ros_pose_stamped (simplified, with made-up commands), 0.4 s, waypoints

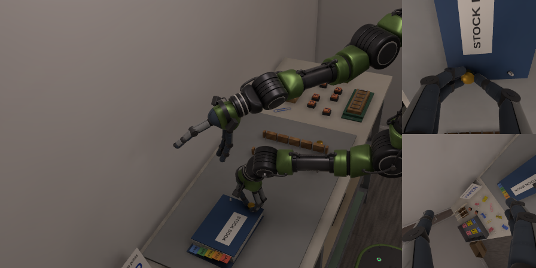R 609 485 430, 47 42 -78, -47 -62 -62, 126, tips 0 -75 145, 12 74 147, -12 74 146. L 553 315 66, -3 1 -100, 97 -22 -3, 13, tips 0 16 144, 12 -14 146, -12 -14 146. Base. Camera 98 1275 1243, 42 -65 -63, -88 -47 -10
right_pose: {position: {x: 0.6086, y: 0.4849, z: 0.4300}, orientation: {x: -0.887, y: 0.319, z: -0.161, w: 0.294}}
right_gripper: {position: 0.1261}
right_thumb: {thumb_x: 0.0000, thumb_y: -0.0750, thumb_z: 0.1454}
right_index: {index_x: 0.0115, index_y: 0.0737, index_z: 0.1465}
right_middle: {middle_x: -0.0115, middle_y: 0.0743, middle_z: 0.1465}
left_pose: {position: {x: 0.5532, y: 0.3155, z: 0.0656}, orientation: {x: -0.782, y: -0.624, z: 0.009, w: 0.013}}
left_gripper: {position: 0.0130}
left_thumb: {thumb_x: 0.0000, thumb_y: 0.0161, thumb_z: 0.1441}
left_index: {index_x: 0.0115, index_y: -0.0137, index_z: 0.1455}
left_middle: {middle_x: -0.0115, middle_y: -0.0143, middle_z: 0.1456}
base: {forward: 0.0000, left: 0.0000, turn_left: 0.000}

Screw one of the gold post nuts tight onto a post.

right_pose: {position: {x: 0.6099, y: 0.4846, z: 0.4296}, orientation: {x: -0.887, y: 0.319, z: -0.160, w: 0.294}}
right_thumb: {thumb_x: 0.0000, thumb_y: -0.0748, thumb_z: 0.1453}
right_index: {index_x: 0.0115, index_y: 0.0740, index_z: 0.1464}
left_pose: {position: {x: 0.5547, y: 0.3102, z: 0.0653}, orientation: {x: -0.957, y: -0.290, z: 0.004, w: 0.019}}
left_gripper: {position: 0.0000}
left_thumb: {thumb_x: 0.0000, thumb_y: -0.0011, thumb_z: 0.1372}
left_index: {index_x: 0.0115, index_y: 0.0012, index_z: 0.1396}
left_middle: {middle_x: -0.0115, middle_y: 0.0011, middle_z: 0.1398}
